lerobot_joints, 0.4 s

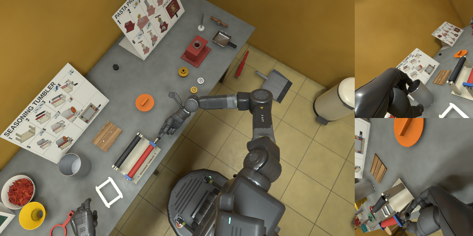R joints 35 59 -55 99 114 -43 83, 433 -154 84, -1 100 0, 36 0 -93, 17, tips 15 24 125, 15 69 125, 6 43 74, -10 40 66, -22 39 59. L joints 47 85 -50 126 72 -24 14, 451 255 241, 38 -26 -89, -73 50 -46, 25, tips 15 -19 124, 15 -75 125, 6 -44 74, -10 -40 66, -21 -39 60. Torso joints 281. Base. Camera 213 5 1225, 17 -23 -96, -82 -58 -1
{"right_j1.pos": 35.0, "right_j2.pos": 59.5, "right_j3.pos": -54.8, "right_j4.pos": 98.7, "right_j5.pos": 114.5, "right_j6.pos": -43.3, "right_j7.pos": 83.1, "right_grip.pos": 18, "right_thumb_x.pos": 15.4, "right_thumb_y.pos": 24.2, "right_thumb_z.pos": 124.7, "right_index_x.pos": 15.3, "right_index_y.pos": 69.4, "right_index_z.pos": 125.0, "right_middle_x.pos": 6.2, "right_middle_y.pos": 43.0, "right_middle_z.pos": 74.2, "right_ring_x.pos": -9.9, "right_ring_y.pos": 40.1, "right_ring_z.pos": 65.8, "right_little_x.pos": -21.8, "right_little_y.pos": 39.3, "right_little_z.pos": 59.2, "left_j1.pos": 47.4, "left_j2.pos": 85.1, "left_j3.pos": -49.6, "left_j4.pos": 126.2, "left_j5.pos": 71.5, "left_j6.pos": -24.2, "left_j7.pos": 14.2, "left_grip.pos": 26, "left_thumb_x.pos": 15.0, "left_thumb_y.pos": -19.2, "left_thumb_z.pos": 124.3, "left_index_x.pos": 15.1, "left_index_y.pos": -74.6, "left_index_z.pos": 125.4, "left_middle_x.pos": 6.4, "left_middle_y.pos": -43.8, "left_middle_z.pos": 73.8, "left_ring_x.pos": -9.9, "left_ring_y.pos": -40.2, "left_ring_z.pos": 66.4, "left_little_x.pos": -21.0, "left_little_y.pos": -39.4, "left_little_z.pos": 59.9, "t1.pos": 280.7, "forward.pos": 0.0, "left.pos": 0.0, "turn_left.pos": 0.0}

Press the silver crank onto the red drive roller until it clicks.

{"right_j1.pos": 35.1, "right_j2.pos": 59.2, "right_j3.pos": -54.9, "right_j4.pos": 98.4, "right_j5.pos": 114.4, "right_j6.pos": -43.4, "right_j7.pos": 83.0, "right_grip.pos": 17, "right_thumb_x.pos": 15.5, "right_thumb_y.pos": 24.2, "right_thumb_z.pos": 124.7, "right_index_x.pos": 15.6, "right_index_y.pos": 69.3, "right_index_z.pos": 125.0, "right_middle_x.pos": 6.1, "right_middle_y.pos": 43.2, "right_middle_z.pos": 74.5, "right_ring_x.pos": -9.9, "right_ring_y.pos": 40.0, "right_ring_z.pos": 65.8, "right_little_x.pos": -21.5, "right_little_y.pos": 39.4, "right_little_z.pos": 59.3, "left_j1.pos": 47.4, "left_j2.pos": 85.1, "left_j3.pos": -49.6, "left_j4.pos": 126.2, "left_j5.pos": 71.5, "left_j6.pos": -24.2, "left_j7.pos": 14.3, "left_grip.pos": 26, "left_thumb_x.pos": 15.2, "left_thumb_y.pos": -19.4, "left_thumb_z.pos": 124.1, "left_index_x.pos": 15.0, "left_index_y.pos": -74.7, "left_index_z.pos": 125.4, "left_middle_x.pos": 5.6, "left_middle_y.pos": -43.9, "left_middle_z.pos": 74.0, "left_ring_x.pos": -9.9, "left_ring_y.pos": -40.2, "left_ring_z.pos": 66.6, "left_little_x.pos": -20.7, "left_little_y.pos": -39.5, "left_little_z.pos": 60.1, "t1.pos": 280.7, "forward.pos": 0.0, "left.pos": 0.0, "turn_left.pos": 0.0}
